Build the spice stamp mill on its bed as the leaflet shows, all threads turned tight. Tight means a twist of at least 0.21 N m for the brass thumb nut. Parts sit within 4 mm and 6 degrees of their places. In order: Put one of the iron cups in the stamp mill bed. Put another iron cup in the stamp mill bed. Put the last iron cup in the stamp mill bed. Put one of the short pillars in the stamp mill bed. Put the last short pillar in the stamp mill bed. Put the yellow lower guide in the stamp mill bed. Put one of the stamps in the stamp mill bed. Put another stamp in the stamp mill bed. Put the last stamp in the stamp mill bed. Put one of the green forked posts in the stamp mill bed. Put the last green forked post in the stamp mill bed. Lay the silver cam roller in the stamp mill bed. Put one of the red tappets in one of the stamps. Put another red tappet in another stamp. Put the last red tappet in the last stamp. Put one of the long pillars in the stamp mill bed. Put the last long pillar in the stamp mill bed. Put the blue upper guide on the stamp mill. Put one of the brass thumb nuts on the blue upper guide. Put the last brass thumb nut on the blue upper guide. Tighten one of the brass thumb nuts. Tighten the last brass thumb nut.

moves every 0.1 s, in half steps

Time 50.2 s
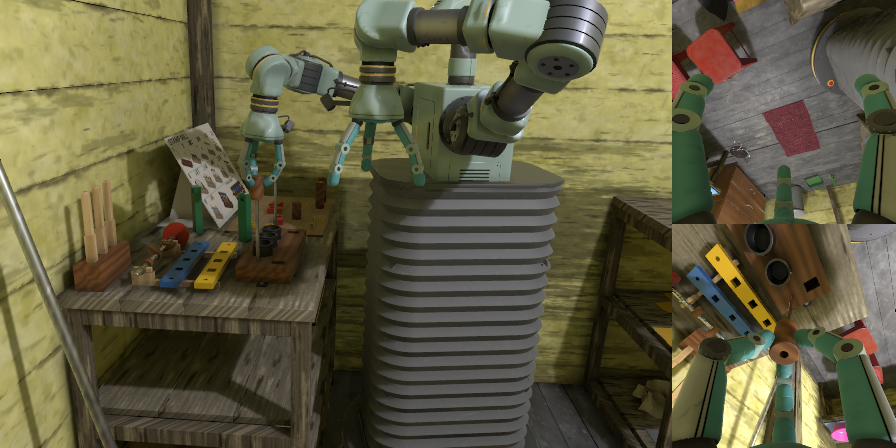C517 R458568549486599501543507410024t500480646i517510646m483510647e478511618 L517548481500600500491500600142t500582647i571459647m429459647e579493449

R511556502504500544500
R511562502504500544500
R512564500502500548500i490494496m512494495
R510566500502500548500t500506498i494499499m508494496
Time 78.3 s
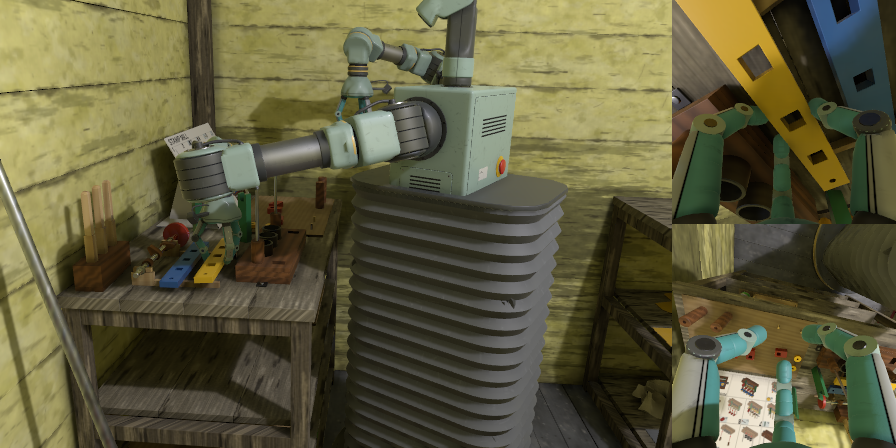C517 R515550660500600500464500407042t500471646i526515646m475515647e579507687 L435613557500600500400500502040t500536647i520486644m481486644e444550487

L530358541500504502500i490509494m511510493
L538348554500502502500
L541348558499504504500
L543348559i493510496m508512495
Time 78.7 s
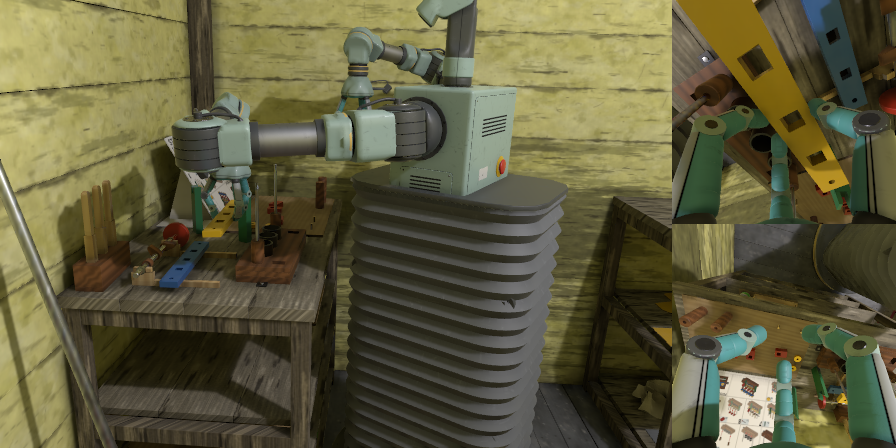C517 R516550660500600500464500407042t500471646i526515646m475515647e579507687 L440589565498600501400498504037t500535647i516485643m485485643e441537495

L545350559m506512496
L553356558500502502500
L562372550
L575414533501502504500i495511496m505513496
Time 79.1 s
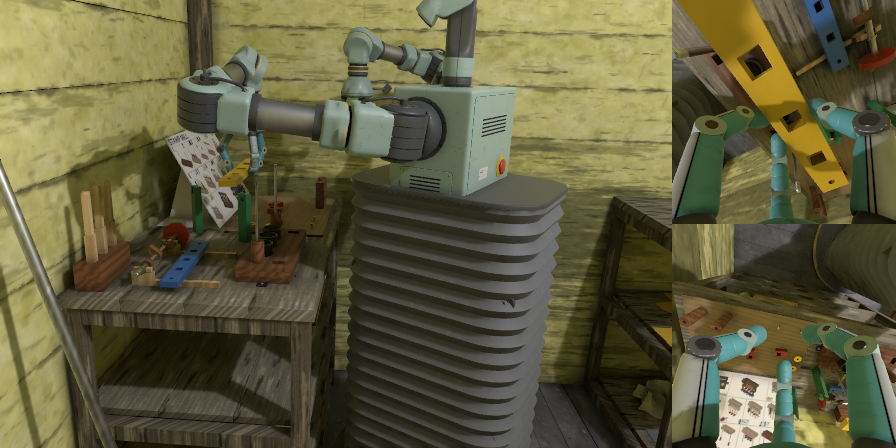C517 R516550660500600500464500407042t500471646i526515646m475515647e579507687 L449564576496600500400496506037t500535647i516485643m485485643e441521508

L584462516500502502500
L569512502
L546538498500502500500i496512496m504513496
L520536497
